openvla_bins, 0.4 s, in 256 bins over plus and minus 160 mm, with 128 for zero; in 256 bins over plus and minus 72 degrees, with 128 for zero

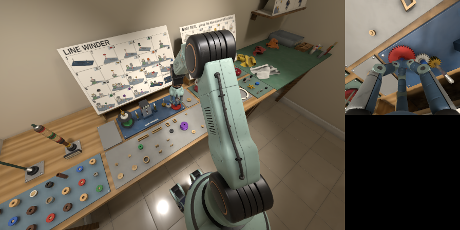R 25 -87 843, -1 60 80, -87 -40 29, 0, tips 0 -8 147, 5 2 146, -6 2 146. Base. Camera 669, 0 -60 -80

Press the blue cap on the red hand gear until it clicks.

123 121 106 128 126 124 55 128 98 136 160 147 140 96 146 140 128 128 128
